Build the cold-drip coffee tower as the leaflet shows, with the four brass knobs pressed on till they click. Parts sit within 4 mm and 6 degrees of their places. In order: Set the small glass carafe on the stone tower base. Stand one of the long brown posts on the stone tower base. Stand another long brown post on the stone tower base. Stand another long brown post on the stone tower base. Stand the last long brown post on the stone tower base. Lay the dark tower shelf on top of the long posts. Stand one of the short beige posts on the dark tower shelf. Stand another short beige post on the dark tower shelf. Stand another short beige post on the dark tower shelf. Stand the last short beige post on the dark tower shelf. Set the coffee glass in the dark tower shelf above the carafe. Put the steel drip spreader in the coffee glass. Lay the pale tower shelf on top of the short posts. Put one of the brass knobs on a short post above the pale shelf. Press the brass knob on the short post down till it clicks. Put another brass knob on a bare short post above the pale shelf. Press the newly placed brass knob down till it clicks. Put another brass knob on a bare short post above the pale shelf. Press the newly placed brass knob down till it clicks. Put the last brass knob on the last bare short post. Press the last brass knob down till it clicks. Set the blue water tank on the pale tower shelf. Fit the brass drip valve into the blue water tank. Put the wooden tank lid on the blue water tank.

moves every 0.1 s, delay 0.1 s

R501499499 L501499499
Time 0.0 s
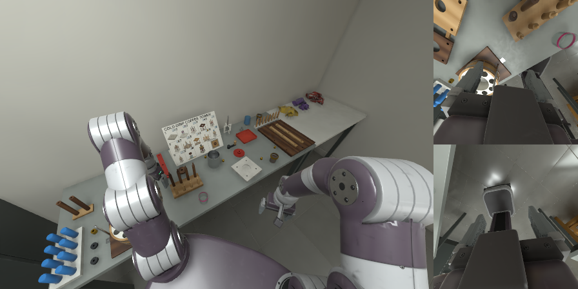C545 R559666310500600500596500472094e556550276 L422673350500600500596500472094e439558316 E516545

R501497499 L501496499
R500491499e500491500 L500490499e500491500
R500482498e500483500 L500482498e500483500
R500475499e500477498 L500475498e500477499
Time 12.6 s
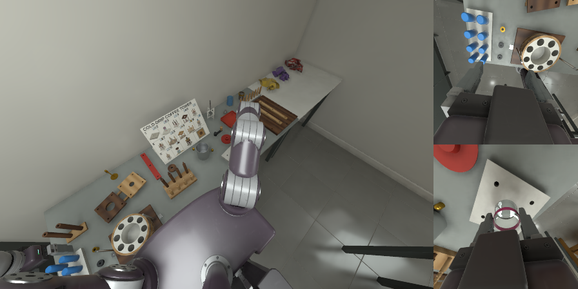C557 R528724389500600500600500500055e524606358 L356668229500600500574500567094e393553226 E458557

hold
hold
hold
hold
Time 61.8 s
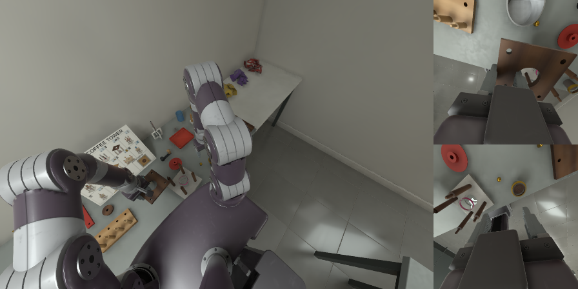C558 R481683350499600500583501556070e490560331 L411689293500600500554500584037e420567271 E452558

L500499497501500500500 B497448501
B498454501
L499499498 B498460501
B498467500
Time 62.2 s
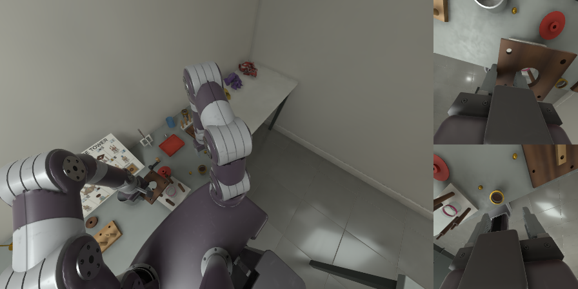C558 R481683350499600500583501556070e489560331 L411689293499600500554500584037e420567271 E452558

B499475500
B499482500
B499490501
hold
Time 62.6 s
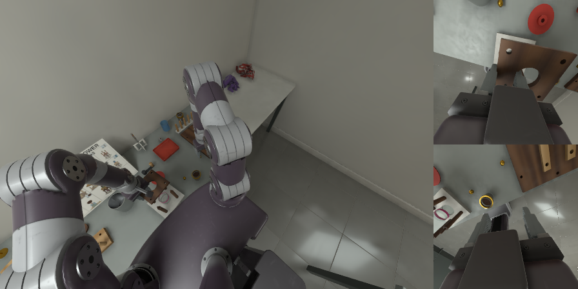C558 R481683349499600500583501556070e489560330 L411689293500600500554500584037e420567271 E452558

hold
hold
hold
hold
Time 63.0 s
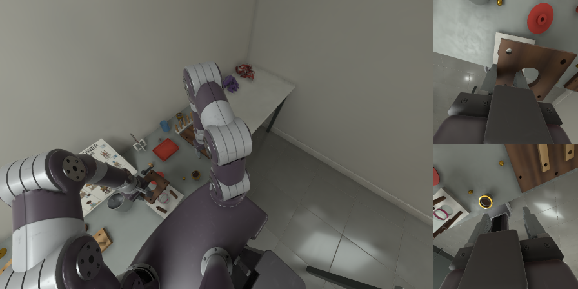C558 R482682350499600500583501556070e490560332 L411690294500600500554500584037e421567272 E452558

L500503496
L498506493
L498505493500500500500
hold
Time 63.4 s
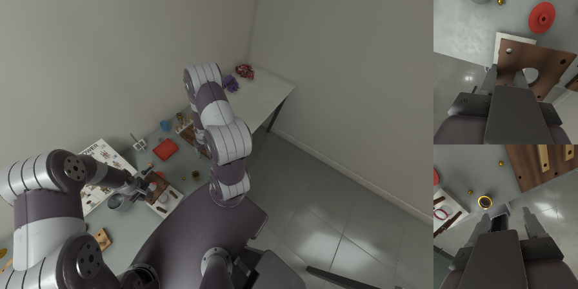C558 R482683350499600500583501556070e490560331 L411691292500600500554500584037e420568272 E452558

L500499498
hold
L501499498
L506502493
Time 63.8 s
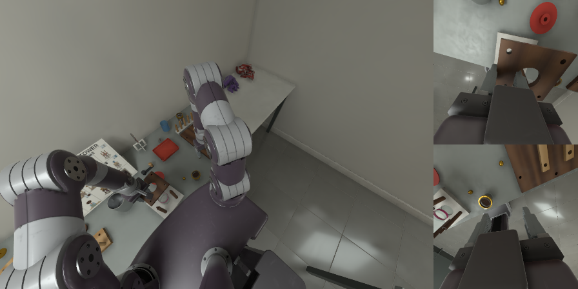C558 R482683350499600500583501556070e490560331 L411692292500600500554500584037e420568272 E452558

L511505487
L512506486
L510505488
L506508492
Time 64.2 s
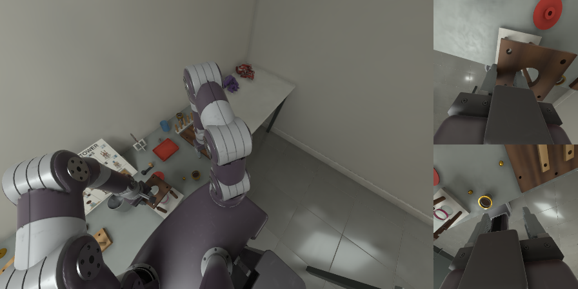C558 R482683350499600500583501556070e490560331 L414693288499600500554500584037e421569272 E452558

L502510497
L501511499
L500510499
L501512498
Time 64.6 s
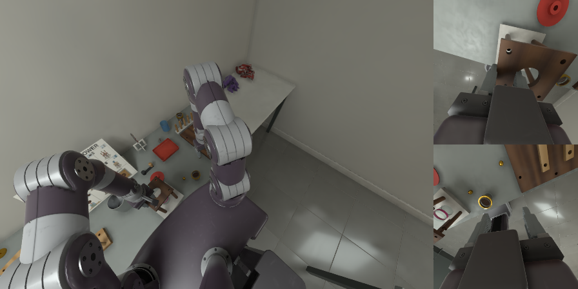C558 R482683350499600500583501556070e490560331 L415698287500600500554500584037e421572274 E452558

L500513498
L500512498
L500509499
hold
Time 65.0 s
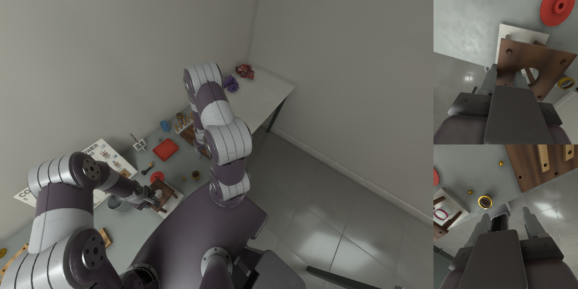C558 R482683350499600500583501556070e490560331 L415703286500600500554500584037e420577276 E452558

L501501499
hold
hold
L500500499500500500517
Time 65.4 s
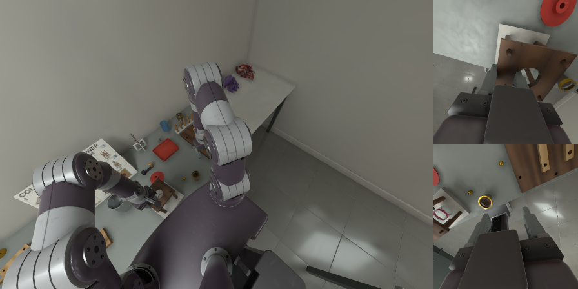C558 R482683350499600500583501556070e490560331 L415704287500600500554500584037e420579276 E452558

hold
hold
hold
L500497498
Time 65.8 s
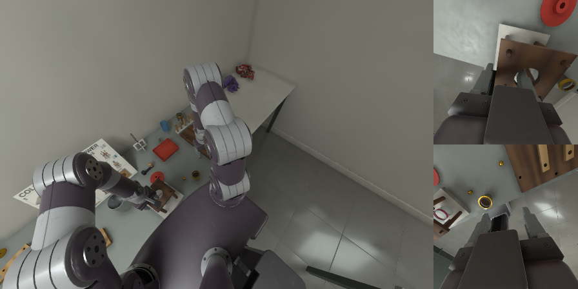C558 R482683350499600500583501556070e490560331 L415705287500600500554500584054e420579276 E452558

L500488498500499500500
L500478498500498500500
L496475495500496500500
L489477491500495500496
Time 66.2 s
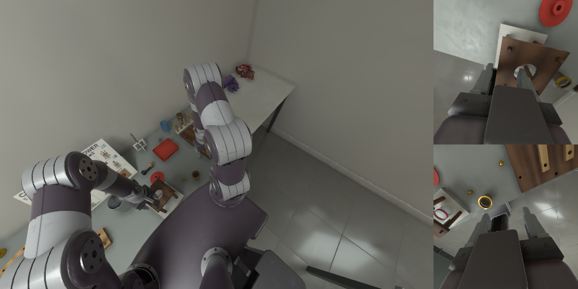C558 R482683350499600500583501556070e490560331 L415699286500600500553500585054e420575274 E452558

L478484484500493500500
L468490477500491500495
L461497470500489500500
L457502467500488500497
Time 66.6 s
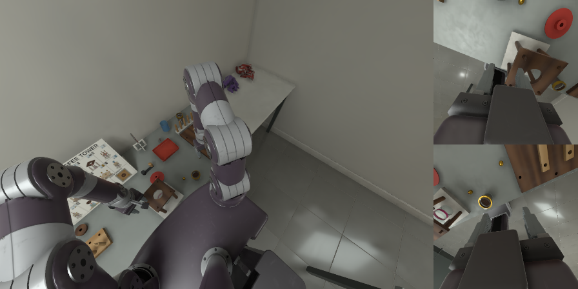C558 R482683350499600500583501556070e490560331 L405693279500600500543500590048e415568268 E452558

L457506466500488500500
L457508466500488501496
L457510467499488501500
L457511467499488500500
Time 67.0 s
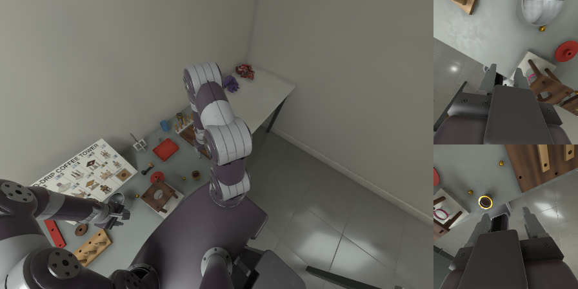C558 R482683350499600500583501556070e490560332 L388696266500600500527500596041e401570257 E452558

L456512467500488500500
L456513467500488501500
L457514467499488501500
L459515468499488501497
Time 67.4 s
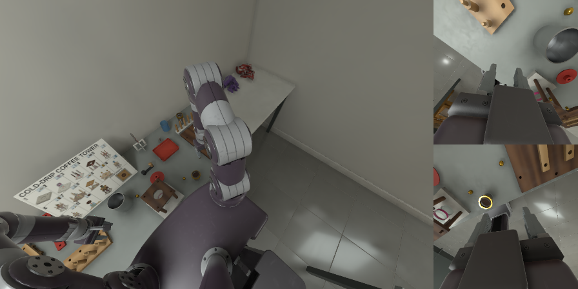C558 R482683350499600500583501556070e491560332 L370701253501600500510500600041e388576246 E452558

L462514471500489501500
L467513474500491501500
L475510480499493501500
L483507486499495501500
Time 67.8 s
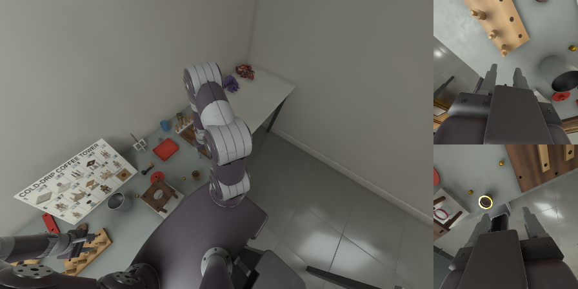C558 R482682350499600500583501556070e491560332 L355707242501600501495500600038e379583236 E452558

L491503493500497501500
hold
hold
hold
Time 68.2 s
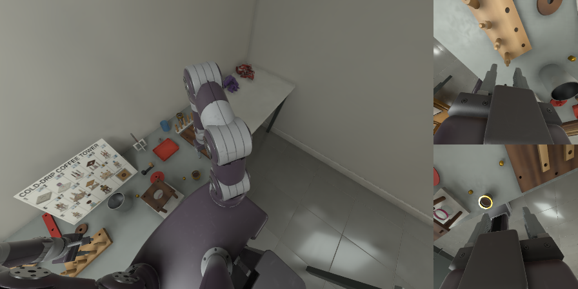C558 R482682350499600500583501556070e491560332 L352708240500600500491500600038e377586233 E452558

hold
L502510502
L503522504499500501500
L502528503
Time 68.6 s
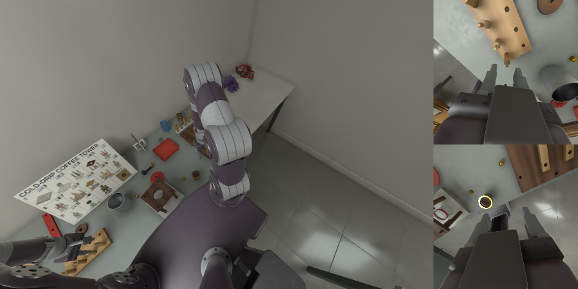C558 R482682350499600500583501556070e490560332 L352711240500600500491500600038e376588234 E452558

L501528501
L501527500
L501527499
L501524499
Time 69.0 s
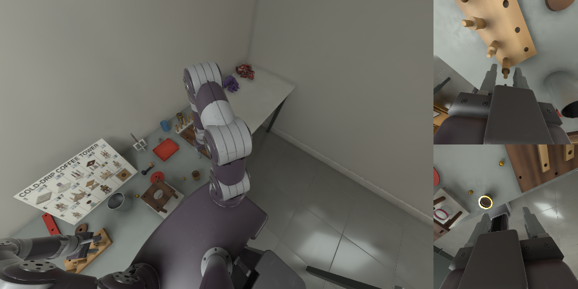C558 R482682350499600500583501556070e491560332 L352723241500600499491501600038e374599235 E452558

L501519499
L500510500
hold
hold
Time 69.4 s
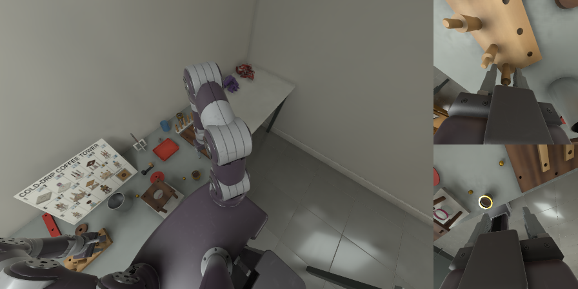C558 R482682350499600500583501556070e491560332 L352730241499600499491501600038e373607235 E452558

L502499500500500500462
L501499500
hold
hold
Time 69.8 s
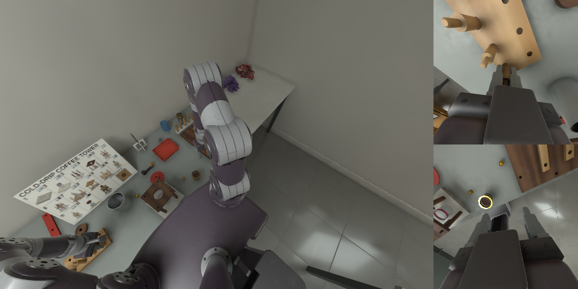C558 R482682350499600500583501556070e491560332 L352730241499600499491501600017e373607236 E452558

L501497499
L501486499
L502475500
L508471505500501500500
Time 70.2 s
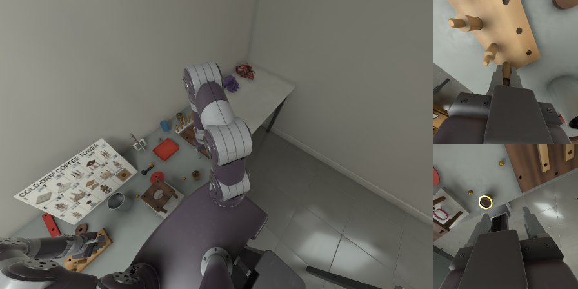C558 R482683350499600500583501556070e491560332 L352726241499600499491501600017e374605235 E452558

L517472511500503500500
L528472518500505499500
L535470524500507499500
L541470527500507499500
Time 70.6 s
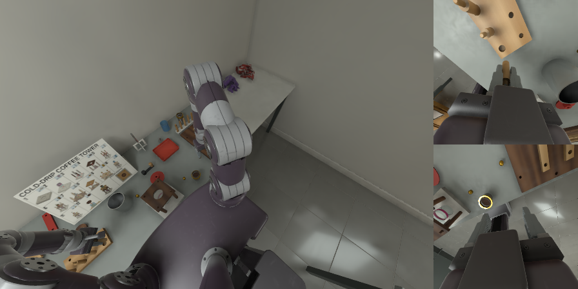C558 R482682350499600500583501556070e491560332 L360715246499600499497501600017e378592239 E452558

L543470528500507499500
L544471528500508499500
L544471529500508499500
L544472529500507499500
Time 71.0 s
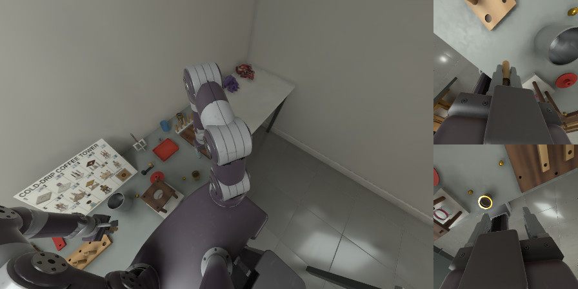C558 R482683350499600500583501556070e490560332 L377702258499600499508501600017e389579249 E452558

L544473529500507499500
L545474529500508499500
L546475529501508499500
L547476529501507499500
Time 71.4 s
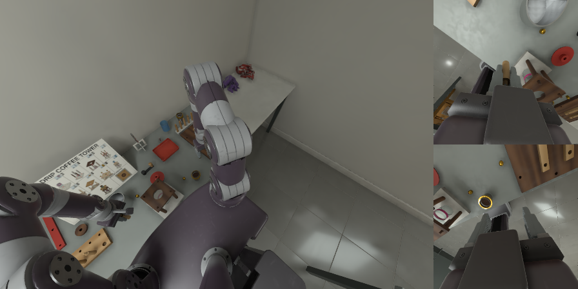C558 R482683350499600500583501556070e490560331 L395691270499600499518501598017e404568258 E452558

L547477530500507499500
L546478531500508499500
L547480531500508499500
L548482531500508499500
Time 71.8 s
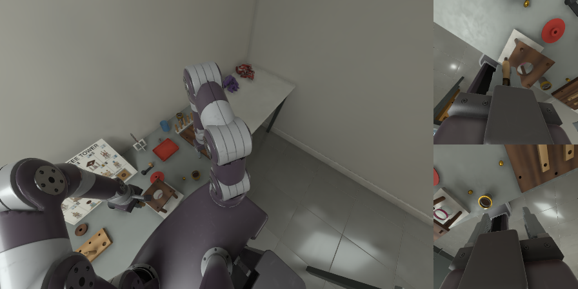C558 R482683350499600500583501556070e490560331 L413682283498600499529502596017e421560263 E452558

L548485531501507499500
L545491529501507498500
L540498526500506498500
L530505519500505499500
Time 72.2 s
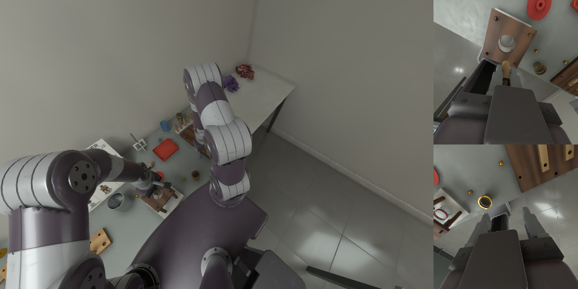C558 R482683350499600500583501556070e490560331 L431677295499600499539501592017e436557266 E452558

L518510511501503499500
L508508504501502499500
hold
hold
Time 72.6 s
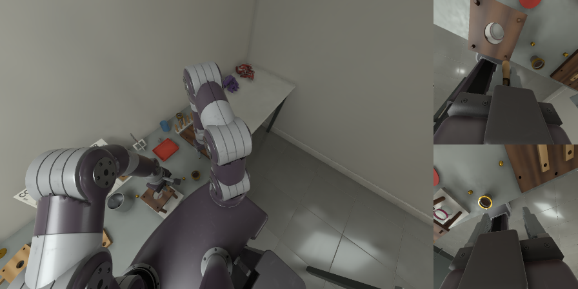C558 R482683350499600500583501556070e490560331 L438680300499600499542501591017e441560270 E452558

hold
L500507498
L499513498
L499514498
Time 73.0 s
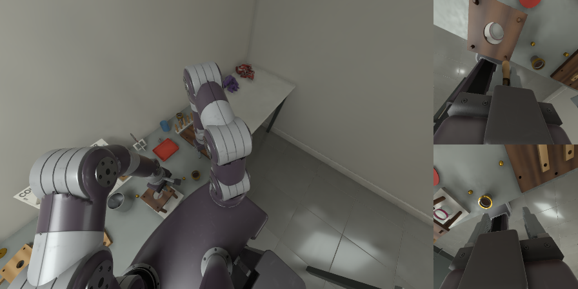C558 R482683350499600500583501556070e490560332 L438682300500600499542501591017e441561271 E452558

L499512498
L499509498
L500507498
L500507498
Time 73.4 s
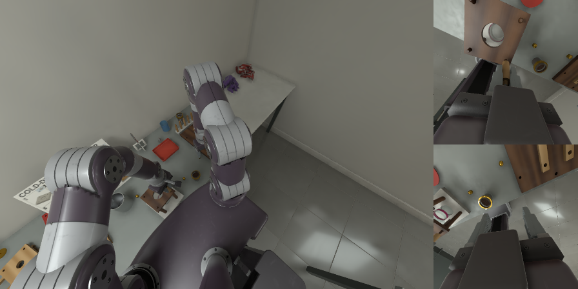C558 R482683350499600500583501556070e490560331 L438687300500600499542501591017e440565274 E452558

L500508498
L500509499
L500510499
hold
